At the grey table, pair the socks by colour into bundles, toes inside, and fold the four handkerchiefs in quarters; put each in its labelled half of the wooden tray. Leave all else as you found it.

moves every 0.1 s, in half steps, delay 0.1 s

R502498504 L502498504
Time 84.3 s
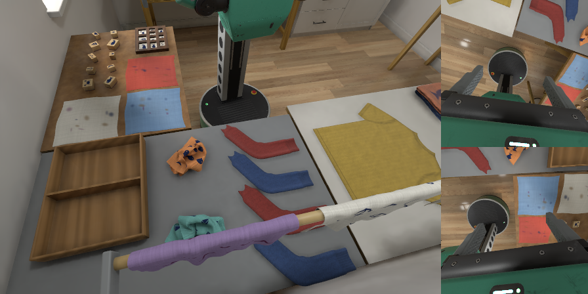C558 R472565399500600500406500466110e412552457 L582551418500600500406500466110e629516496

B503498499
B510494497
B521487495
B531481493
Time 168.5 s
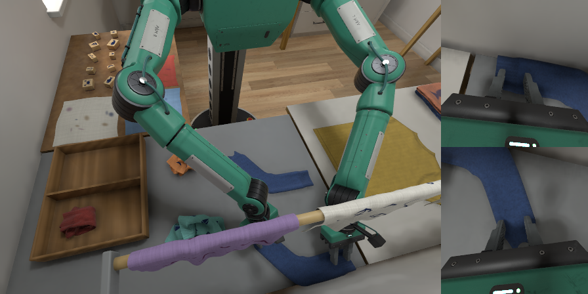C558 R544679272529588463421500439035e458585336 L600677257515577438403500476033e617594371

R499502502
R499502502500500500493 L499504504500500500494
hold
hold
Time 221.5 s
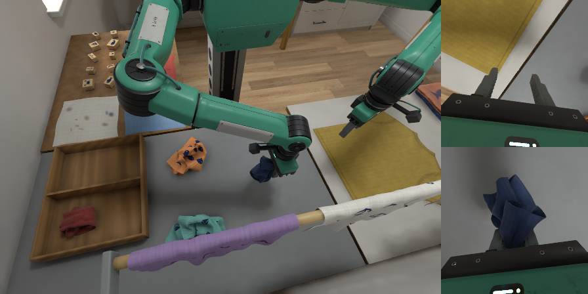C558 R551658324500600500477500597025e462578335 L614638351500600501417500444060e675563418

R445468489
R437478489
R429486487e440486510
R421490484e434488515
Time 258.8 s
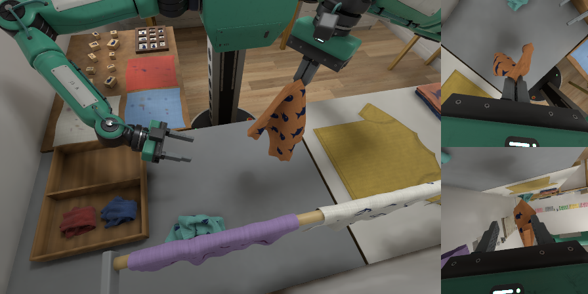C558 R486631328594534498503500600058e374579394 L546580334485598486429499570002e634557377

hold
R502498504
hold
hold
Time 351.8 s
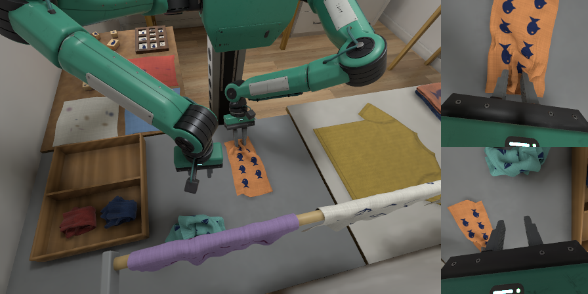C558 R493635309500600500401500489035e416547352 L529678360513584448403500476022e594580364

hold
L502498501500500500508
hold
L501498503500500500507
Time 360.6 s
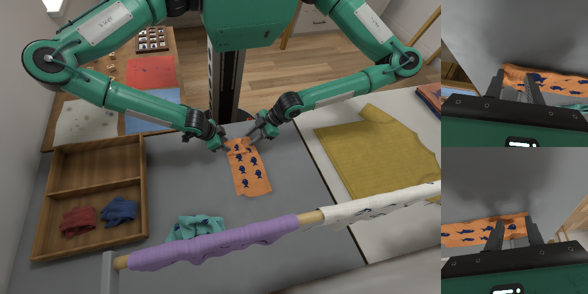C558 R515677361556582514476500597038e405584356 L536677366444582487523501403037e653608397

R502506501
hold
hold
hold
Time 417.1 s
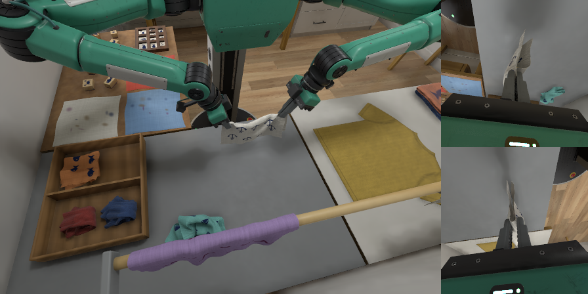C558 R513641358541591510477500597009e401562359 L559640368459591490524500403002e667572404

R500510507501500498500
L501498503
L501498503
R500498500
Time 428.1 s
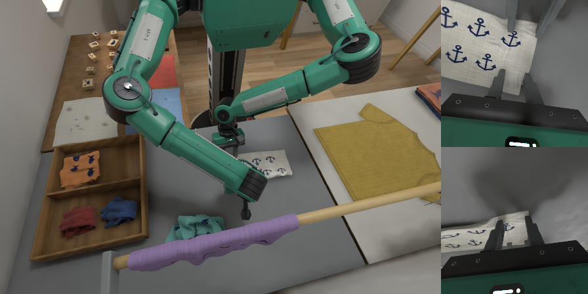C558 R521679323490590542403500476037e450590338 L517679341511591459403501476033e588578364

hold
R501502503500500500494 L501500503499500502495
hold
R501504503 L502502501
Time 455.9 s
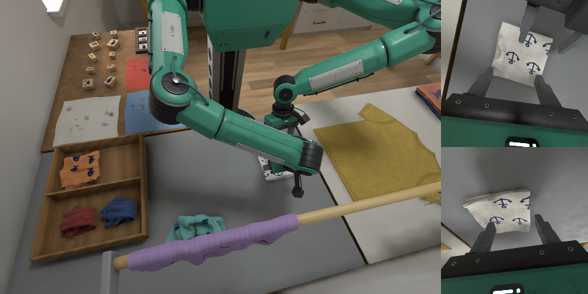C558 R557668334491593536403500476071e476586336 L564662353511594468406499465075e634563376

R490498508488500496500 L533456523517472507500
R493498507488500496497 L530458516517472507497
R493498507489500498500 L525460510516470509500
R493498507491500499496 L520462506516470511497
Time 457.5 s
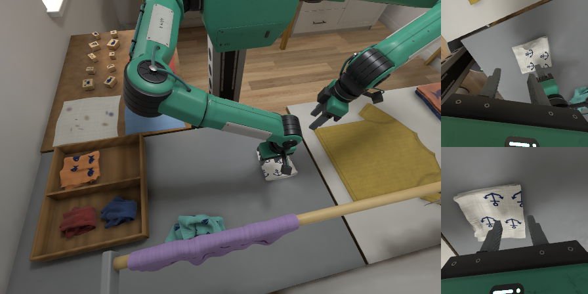C558 R552669339500600509403502477046e465578335 L582631355481598506468500405049e665555404

R495502507495500497500 L511472484505472518500e519504525
R497502505495500497500 L510474482502470518497
R497504505495500497500 L510476478500470517500
R497504505495500497500 L510476475500470517500
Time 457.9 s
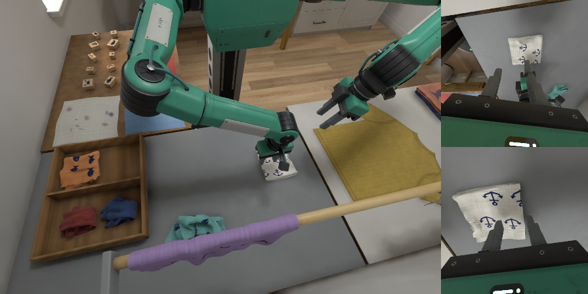C558 R552670340502600504403503476042e464578335 L585625352466594504490500400046e670556411

R497504505497500498500 L508476471500470517500
R497504505497500498497 L505480472499472516500
R498502503499500497497 L501488484500484510500
L499494497501496503497
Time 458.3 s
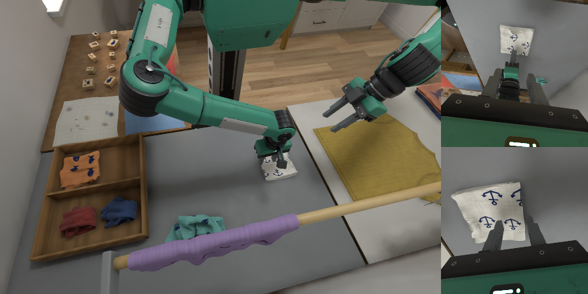C558 R551671341504600501403505476039e463578335 L587620345454588494515501401046e674558416

R497498501 L497498501498500499497
hold
L499498502500500500500
hold
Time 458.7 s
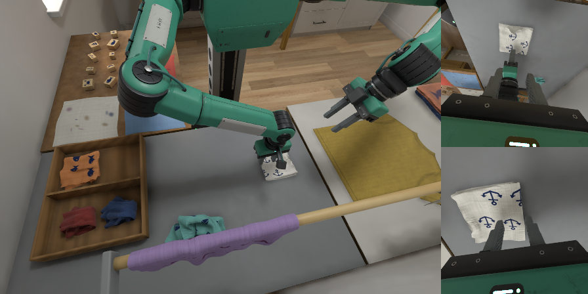C558 R551671340505600502403505476039e463578335 L587620345454588493515500401043e674558417

hold
hold
R496512499500502500500 L496498502
R494524498500504500500
R496526499
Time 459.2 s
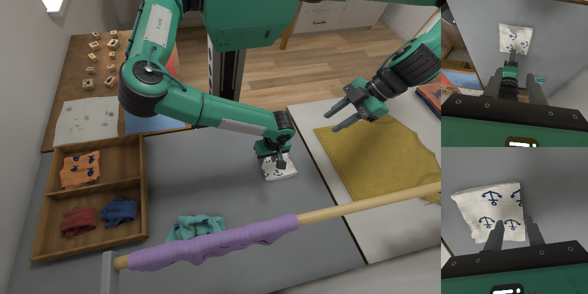C558 R551672340505600502403505477039e463579335 L587620345453588493515501401043e674558417

R497520501498502499500
R498516503
R499514502
R499512502
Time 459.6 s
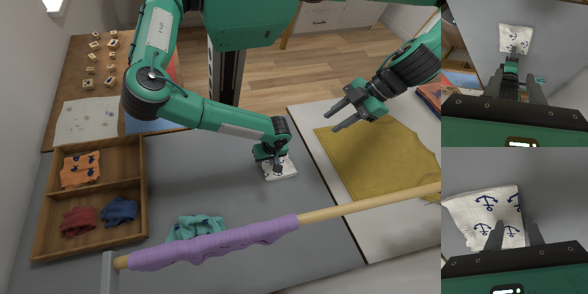C558 R551678340505600501402505479039e463582335 L587620345453588493515501401043e674558417

R499510502500502500500
hold
hold
R499502502500500500497
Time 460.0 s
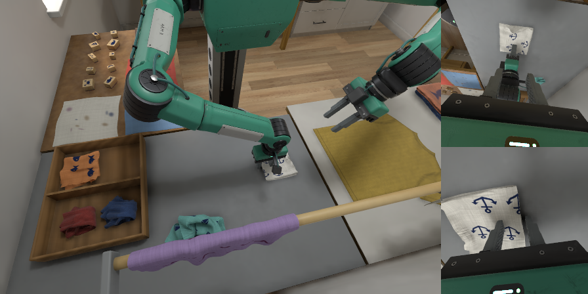C558 R551680340505600501402505480039e464584336 L587620345453588493515501401043e674558417

R502500501
R503500502500500500496
R503500502500500500492
R503500502
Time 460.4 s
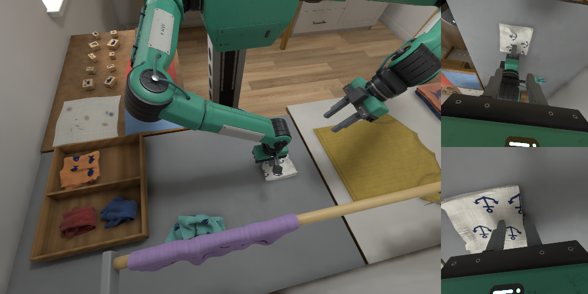C558 R551680340505600501402505479032e464584336 L587620345453588493515501401043e674558417

R503500502500500500495
hold
R502500504500500500496
R505500503
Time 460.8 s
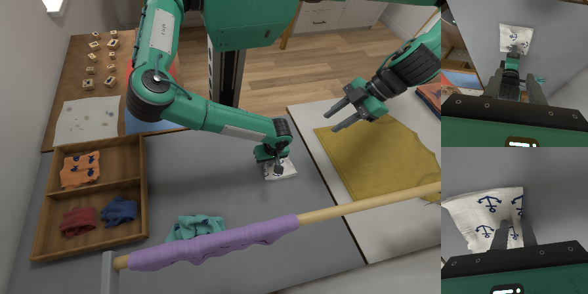C558 R552680340505600501402505480023e465584336 L587620345453588493515501401043e674558417

R503500502500500500496
R503500502
R502500504500500500495
R502500504
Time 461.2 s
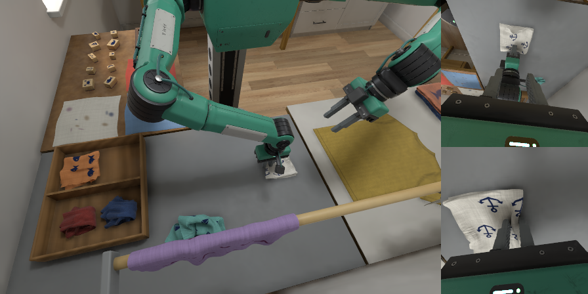C558 R553680340505600502402505480016e466584336 L587620345453588493515501401043e674558417

R503502502500498500496
R505500503
R503500502
hold
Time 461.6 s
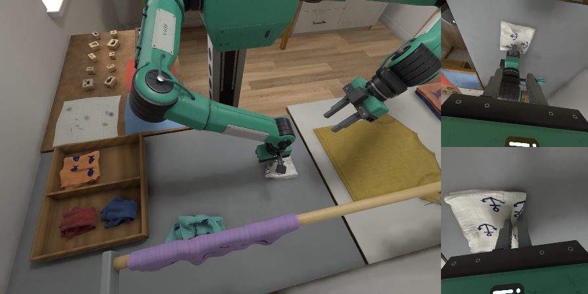C558 R554679341505600502402505479011e467584336 L587620345453588493515501401043e674558417

hold
R499500502500500500495
hold
hold
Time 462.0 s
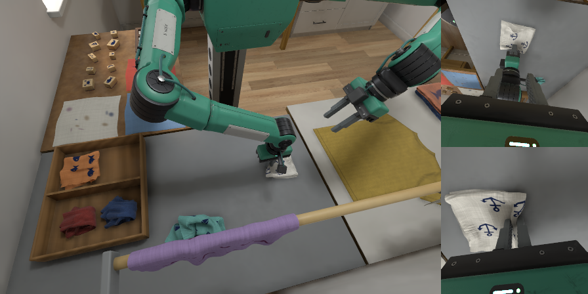C558 R555679341505600502402505479010e467584336 L587620345453588493515501401043e674558417

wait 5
R503488502499500502500
R505476503
R508470503498500503500
R508468503
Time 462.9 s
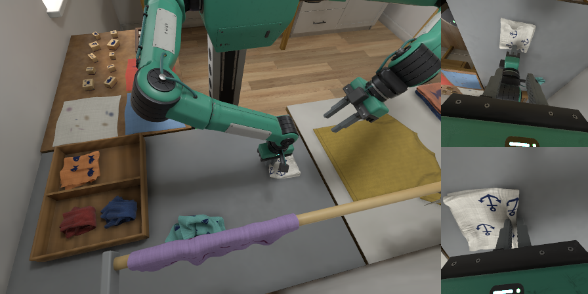C558 R555678341504600501402504479010e468583335 L587620345453588493515501401043e674558417

R507468505501500503500
R505470503499500504500
R508472503
R508472503501500503500e510480500
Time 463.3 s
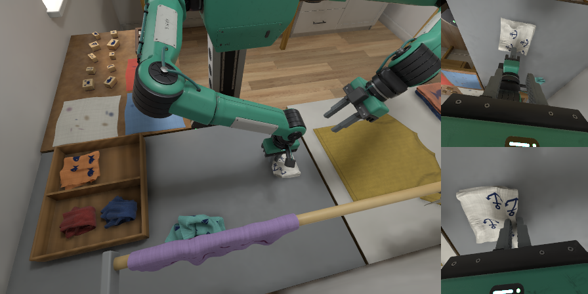C558 R557671341501600500402501479010e471579335 L587620345453588493515501401043e674558417

R503482502
R499494502
hold
hold
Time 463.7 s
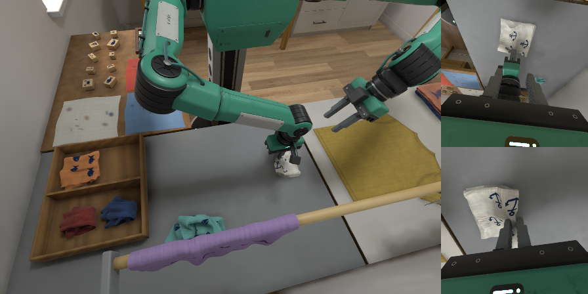C558 R559667342500600501402500479010e472576335 L587620345453588493515501401043e674558416

hold
hold
R513482506
R526464508
R524458507497502501500
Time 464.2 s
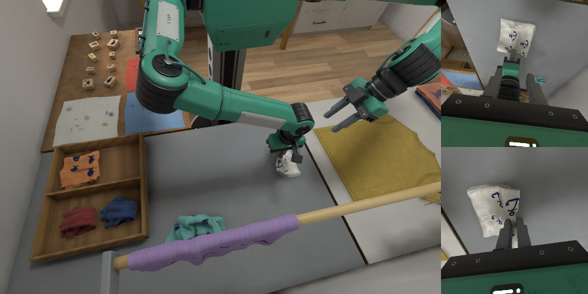C558 R561665342500600501402500479010e473575335 L587620345453588493515501401043e674558416

R517458504498502499500
R509456504
R502454501500502500500
R491450499500504500500
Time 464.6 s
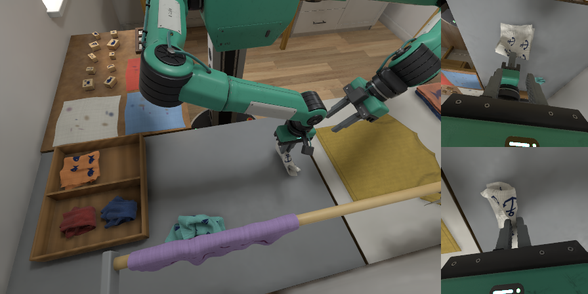C558 R564655343500600500402500480010e476571335 L587620345453588493515501401043e674558416

R480446498500508500500
R466442496500512500500
R456442494500514500500
R451450490500516500500
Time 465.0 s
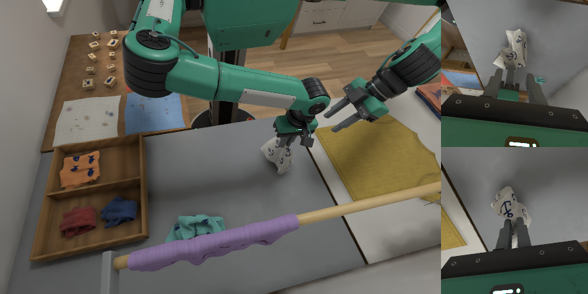C558 R560645342500600500401500486010e470564335 L587620345453588493515501401043e674558416

R446460490502518501500
R442472492502520501500e447478507
R438482491500520500500
R428488492500522500500
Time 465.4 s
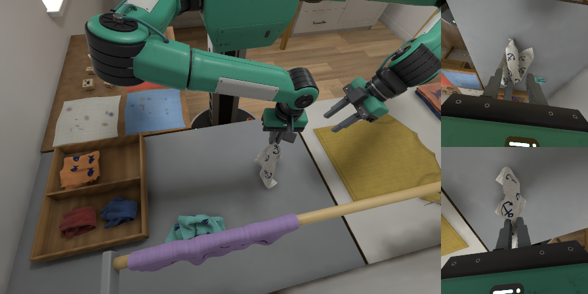C558 R547636339500600500400500501010e458558336 L587620345453588494515501401043e674558417

R419488491500526500500
R411490492500530500500
R405490493500532500500
R402490494500532500500e410492533
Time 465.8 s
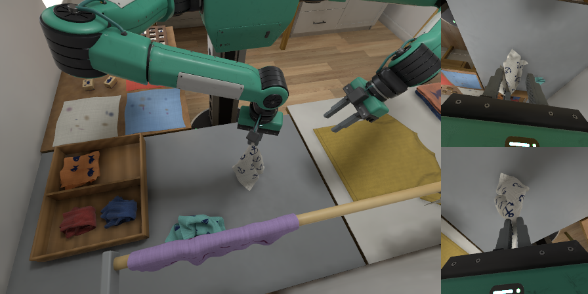C558 R529634336500600500402500522010e441556339 L587620345453588493515501401043e674559417

R398492493500532500500e408494539
R395492494500534500500e406504545
R392492494500534500500e409506551
R392496494502532501500e410506557
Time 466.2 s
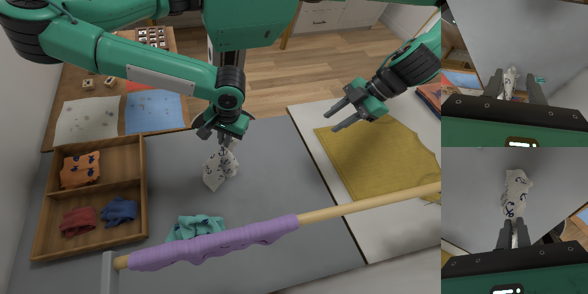C558 R506632334500600500411500547010e419555348 L587620345453588493515501401043e674558417

R394496495502532501500e418510560
R399494496499532502500e424512562
R404496495499530502500e432516560
R410498494500526500500e439516560
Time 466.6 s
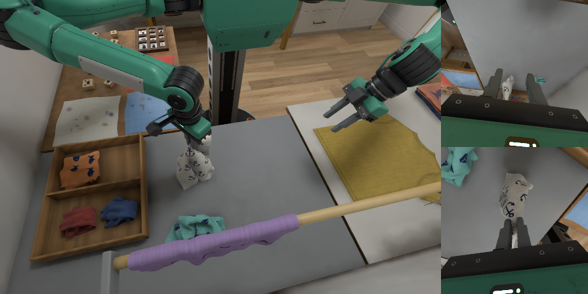C558 R486631332500600500424500565010e399557362 L587620344453588493515501401043e674559417

R413500496500524500500e448516559
R416500498499524502500
R419502498499522502500
R420502496502522501500
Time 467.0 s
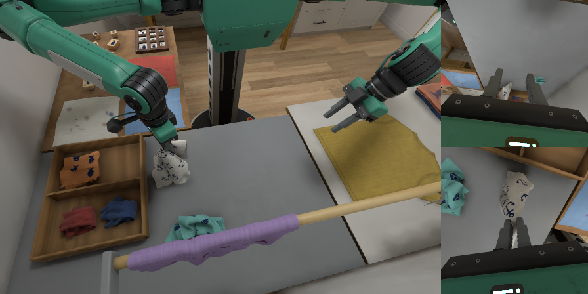C558 R464632330500600500440500580010e385561376 L587620345453588493515501401043e674559416

R422504497502522501500
R421506499499522502500
R422506500499520502500
R425506499500520500500
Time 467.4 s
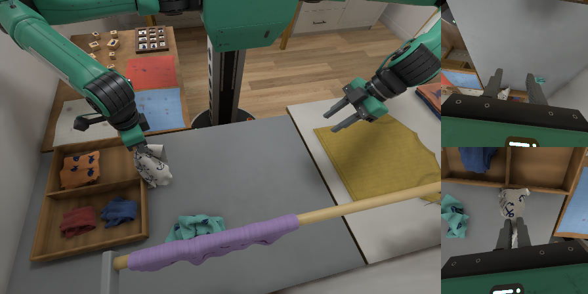C558 R446633328500600500454500589009e377566389 L587620344453588494515501401043e674559416

R426508498500520500500
R426510498499518502500
R427510501499518502500
R428510502500518500500
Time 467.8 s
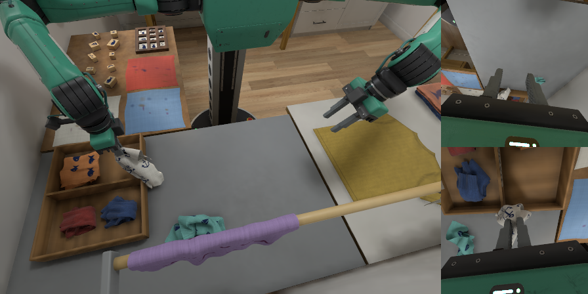C558 R429635327500600500467500595009e372570399 L587620344453588493515501401043e674559416

R436512502500516500500
R462506503
R489500502
hold
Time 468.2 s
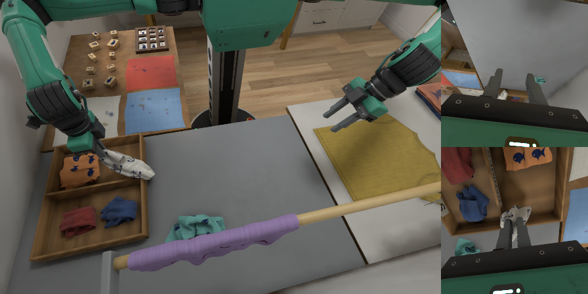C558 R418638327500600500476500597009e369573407 L587620345453588493515501401043e674559416

hold
hold
hold
hold
R503496502
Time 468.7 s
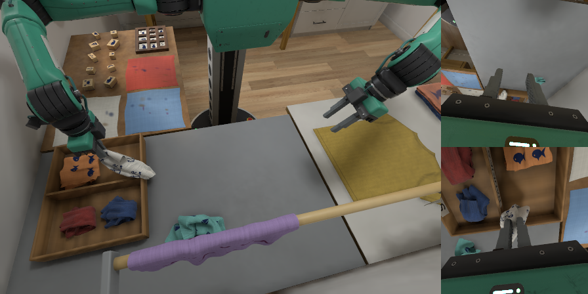C558 R418638327500600500476500597009e369573407 L587620344453588494515501401043e674559416

hold
hold
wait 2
R512476504
R525456503499502497500
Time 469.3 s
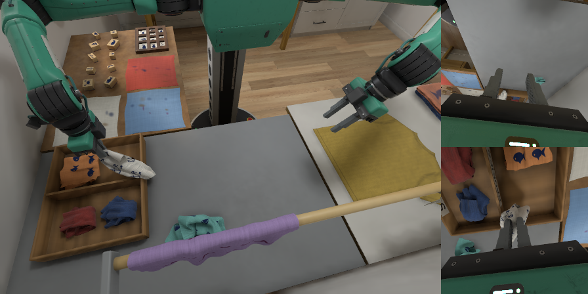C558 R418637327500600500476500597009e369573406 L587620344453588494515501401043e674559416

R534452504
R538456504502500497500
R542458502
R545462502501500496500
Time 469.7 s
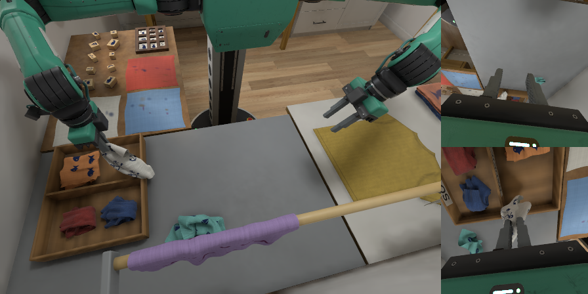C558 R425628327502600501477500597009e370571404 L587620345453588493515501401043e674559416

R549466502500500493500
R553472505502500494500e513482470
R562472501502500494500e515476464
R569472499500500493500e518474459
